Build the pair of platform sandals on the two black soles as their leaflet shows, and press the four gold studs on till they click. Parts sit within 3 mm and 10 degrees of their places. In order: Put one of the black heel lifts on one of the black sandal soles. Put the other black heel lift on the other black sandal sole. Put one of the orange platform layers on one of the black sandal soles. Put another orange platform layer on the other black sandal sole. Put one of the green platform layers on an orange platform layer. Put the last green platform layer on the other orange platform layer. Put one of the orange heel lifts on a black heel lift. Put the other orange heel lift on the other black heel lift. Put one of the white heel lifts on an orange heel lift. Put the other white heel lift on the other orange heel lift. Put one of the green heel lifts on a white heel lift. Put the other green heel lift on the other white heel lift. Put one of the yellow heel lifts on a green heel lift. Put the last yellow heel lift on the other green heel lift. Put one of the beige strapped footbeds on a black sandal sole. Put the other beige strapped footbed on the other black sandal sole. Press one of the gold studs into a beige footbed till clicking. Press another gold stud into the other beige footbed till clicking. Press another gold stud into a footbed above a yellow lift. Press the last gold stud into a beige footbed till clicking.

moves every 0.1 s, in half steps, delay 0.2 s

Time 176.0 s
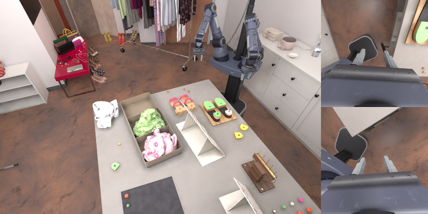C545 R581758667500600500400500507055e610655725 L673758582500600500404500472055e679656648

B493442574
B493439578
B493436582
B493435583
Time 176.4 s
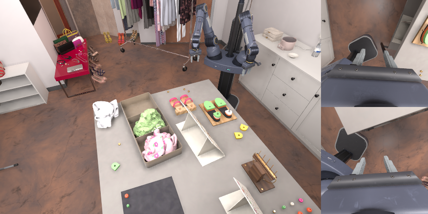C545 R572758663501600500401501487055e590655726 L679758599500600500412500453055e672656664

B493433586
B493435584
B492436583
B492436582
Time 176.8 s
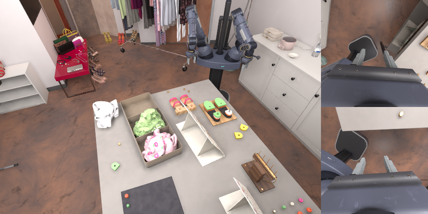C545 R563758656501600500407501463055e564655721 L682758620500600500426500433055e660656681

B493436581
B493440576
B493444571
B494449565
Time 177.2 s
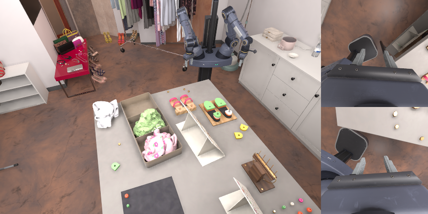C545 R556758647501600500419501442055e542655710 L680758641500600500444499417055e644656695

B494453561
B495460553
B495464547
B495470538
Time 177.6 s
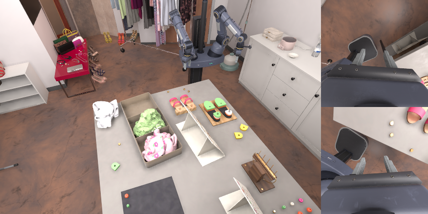C545 R552758640501600500430501429055e526655698 L675758655500600500459500409055e629656703

B496477529
B497483521
B499491512
hold
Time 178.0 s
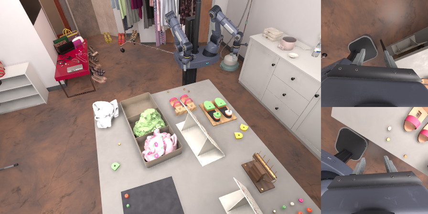C545 R550758633501600500441501420055e517655689 L670758665500600500472500404055e619656706

hold
hold
hold
hold
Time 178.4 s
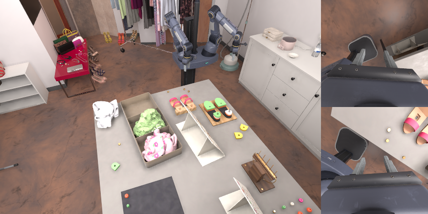C545 R550758632501600500442501418055e516655687 L670758667500600500474500403055e617656706

B500499500
B500496500
B500492500
B500488500
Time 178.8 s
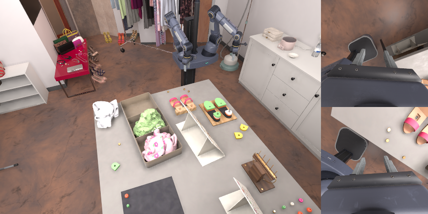C545 R550758632501600500442501418055e516655687 L670758667500600500474500403055e617656706

B500484500
B500480500
B499477500
B499473501
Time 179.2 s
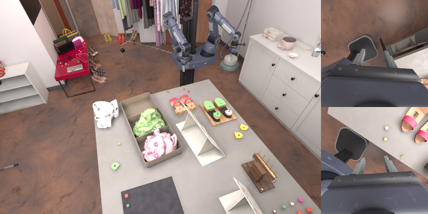C545 R546758631501600500442501418055e511655686 L666758666500600500474500403055e613656705

B500470501
B500467500
B499463500
B499460500
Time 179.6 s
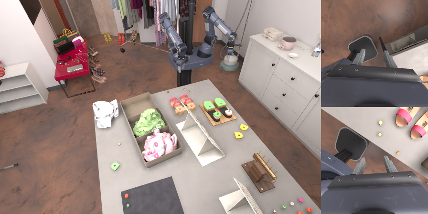C545 R535758628501600500442501418055e501655683 L655758663500600500475500403055e602656702

B499457500
B500453500
B500450501
B499447501
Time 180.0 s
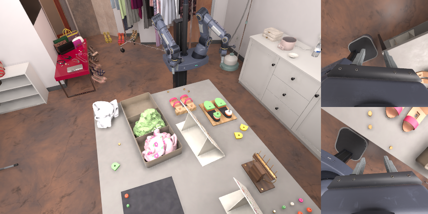C545 R519758624501600500442500418055e485655679 L639758659500600500475500403055e586656698

B499444501
B499443500
B499439500
B499439500
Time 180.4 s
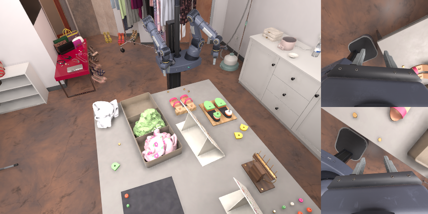C545 R498758618501600500443501418055e464655673 L617758653500600500475500403055e565656692

B499436501
B499433501
B499431501
B499429500
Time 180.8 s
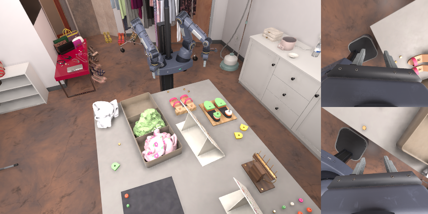C545 R473758611501600500443501418055e438655666 L592758646500600500475500403055e539656685

B499427500
B499426501
B499426501
B499423501
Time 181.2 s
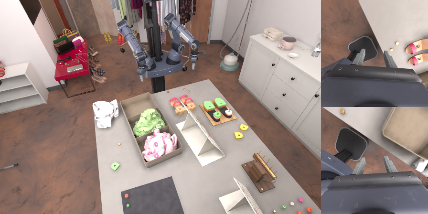C545 R444758602501600500443501418055e409655657 L564758638500600500475500403055e511656677

B499423500
B499422500
B499422501
B499423501
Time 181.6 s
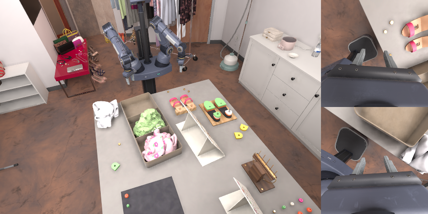C545 R413758594501600500443501418055e379655648 L533758629500600500475500403055e480656668

B499422501
B499420501
B499420501
B499422500
